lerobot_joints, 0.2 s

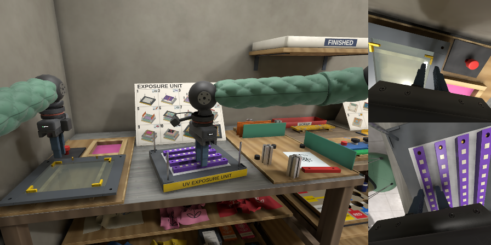R joints 44 46 -67 108 57 -87 -19, 671 -215 56, 0 0 -100, 97 -26 0, 29. L joints 48 15 -40 64 37 -96 92, 949 162 74, 0 1 -100, 91 -41 0, 20. Torso joints 827. Base. Camera 213 161 353, 80 -54 -28, -56 -83 0
{"right_j1.pos": 43.6, "right_j2.pos": 46.1, "right_j3.pos": -67.1, "right_j4.pos": 107.5, "right_j5.pos": 56.7, "right_j6.pos": -86.7, "right_j7.pos": -19.2, "right_grip.pos": 26, "left_j1.pos": 47.5, "left_j2.pos": 15.1, "left_j3.pos": -39.6, "left_j4.pos": 63.6, "left_j5.pos": 36.9, "left_j6.pos": -96.4, "left_j7.pos": 91.6, "left_grip.pos": 18, "t1.pos": 827.0, "forward.pos": 0.0, "left.pos": 0.0, "turn_left.pos": 0.0}

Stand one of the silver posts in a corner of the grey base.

{"right_j1.pos": 44.8, "right_j2.pos": 46.8, "right_j3.pos": -66.1, "right_j4.pos": 109.7, "right_j5.pos": 58.3, "right_j6.pos": -89.0, "right_j7.pos": -18.4, "right_grip.pos": 26, "left_j1.pos": 47.5, "left_j2.pos": 15.1, "left_j3.pos": -39.6, "left_j4.pos": 63.7, "left_j5.pos": 36.9, "left_j6.pos": -96.4, "left_j7.pos": 91.6, "left_grip.pos": 18, "t1.pos": 827.0, "forward.pos": 0.0, "left.pos": 0.0, "turn_left.pos": 0.0}
